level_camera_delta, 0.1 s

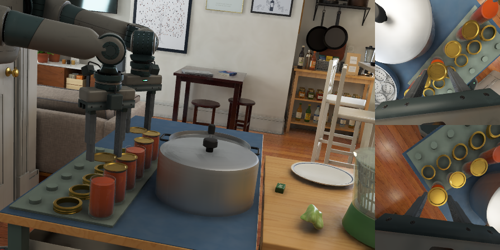R -170 361 1020, 0 100 0, 77 0 63, 65. L -120 362 1293, 0 100 0, -77 0 -63, 65. Base. Camera 535, 3 25 97, 99 -10 0

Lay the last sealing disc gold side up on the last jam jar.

R501505500500500500497 L500505499500500500497 B500500500
